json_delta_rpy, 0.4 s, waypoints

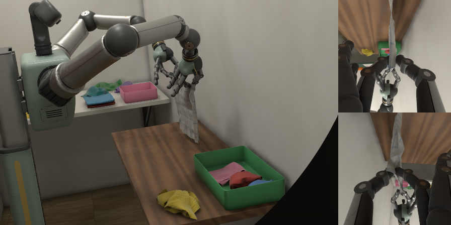R 585 -169 283, 15 54 -83, -99 5 -15, 0, tips 0 -10 146, 23 83 143, 0 7 148, -23 84 143. L 582 57 285, 12 -66 -74, 99 3 13, 0, tips 0 10 146, 23 -78 145, 0 -5 149, -23 -78 145. Base. Camera -3 -1859 686, 27 92 -27, 95 -30 -9

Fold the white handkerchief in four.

{"right": {"position": {"x": 0.1, "y": -0.3, "z": -0.3}, "thumb": {"thumb_x": 0.0, "thumb_y": 11.8, "thumb_z": -5.5}, "index": {"index_x": 0.0, "index_y": 4.9, "index_z": -3.6}, "middle": {"middle_x": 0.0, "middle_y": -17.7, "middle_z": -8.5}, "ring": {"ring_x": 0.0, "ring_y": 4.7, "ring_z": -3.3}}, "left": {"position": {"x": 0.2, "y": 0.0, "z": -0.1}, "thumb": {"thumb_x": 0.0, "thumb_y": -10.5, "thumb_z": -4.5}, "index": {"index_x": 0.0, "index_y": -0.5, "index_z": -0.4}, "middle": {"middle_x": 0.0, "middle_y": 18.1, "middle_z": -8.6}, "ring": {"ring_x": 0.0, "ring_y": -0.4, "ring_z": 0.0}}, "base": {"forward": 0.1, "left": 0.1, "turn_left": 0.0}}
